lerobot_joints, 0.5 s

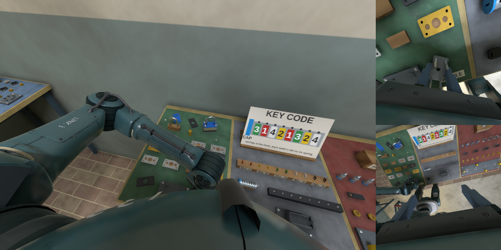R joints 161 46 -121 98 -42 108 -133, 336 -245 1371, 0 0 -100, 0 -100 0, 110. L joints 69 16 -106 117 62 -81 72, 270 9 881, 1 0 -100, -56 -83 0, 34. Torso joints 484. Base. Head 14 48. Camera 106 19 1410, 65 16 -74, 24 -97 0
{"right_j1.pos": 160.7, "right_j2.pos": 46.1, "right_j3.pos": -120.9, "right_j4.pos": 98.2, "right_j5.pos": -41.8, "right_j6.pos": 108.3, "right_j7.pos": -133.1, "right_grip.pos": 100, "left_j1.pos": 69.0, "left_j2.pos": 16.4, "left_j3.pos": -105.7, "left_j4.pos": 116.9, "left_j5.pos": 61.6, "left_j6.pos": -81.0, "left_j7.pos": 71.5, "left_grip.pos": 31, "t1.pos": 484.1, "forward.pos": 0.0, "left.pos": 0.0, "turn_left.pos": 0.0, "pan.pos": 14.1, "tilt.pos": 48.0}

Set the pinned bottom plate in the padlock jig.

{"right_j1.pos": 160.7, "right_j2.pos": 46.0, "right_j3.pos": -120.9, "right_j4.pos": 98.2, "right_j5.pos": -41.8, "right_j6.pos": 108.3, "right_j7.pos": -133.1, "right_grip.pos": 100, "left_j1.pos": 76.3, "left_j2.pos": 25.3, "left_j3.pos": -112.4, "left_j4.pos": 125.7, "left_j5.pos": 62.5, "left_j6.pos": -75.5, "left_j7.pos": 39.5, "left_grip.pos": 1, "t1.pos": 484.3, "forward.pos": -0.1, "left.pos": 0.0, "turn_left.pos": 0.0, "pan.pos": 14.0, "tilt.pos": 47.9}
